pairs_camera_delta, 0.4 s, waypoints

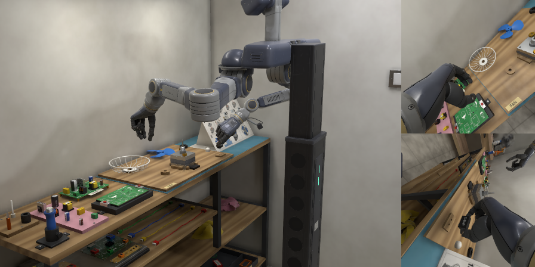R 96 49 2165, -48 73 50, -53 21 -82, 18, tips 15 23 124, 15 69 125, 6 45 63, -10 42 56, -22 42 51. L -213 12 1747, 1 97 25, 71 17 -69, 27, tips 15 -26 124, 24 -68 125, 6 -68 125, -10 -40 66, -22 -39 60. Base. Camera 1476, -2 -97 -24

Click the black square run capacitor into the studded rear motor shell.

R: position x=-88 y=+35 z=-132 rotation rx=+0.0 ry=+0.6 rz=-0.4 grip=-15 thumb thumb_x=+2 thumb_y=+19 thumb_z=-5 index index_x=+3 index_y=-19 index_z=-5 middle middle_x=+0 middle_y=+0 middle_z=+0 ring ring_x=+0 ring_y=+0 ring_z=+0 little little_x=+1 little_y=-1 little_z=+1 | L: position x=-1 y=+0 z=+0 grip=+1 thumb thumb_x=+0 thumb_y=+0 thumb_z=+0 index index_x=+0 index_y=+1 index_z=+0 middle middle_x=+0 middle_y=+0 middle_z=+0 ring ring_x=+0 ring_y=-1 ring_z=-1 little little_x=+0 little_y=+0 little_z=+0 | base forward=+0 left=+0 turn_left=+0.0
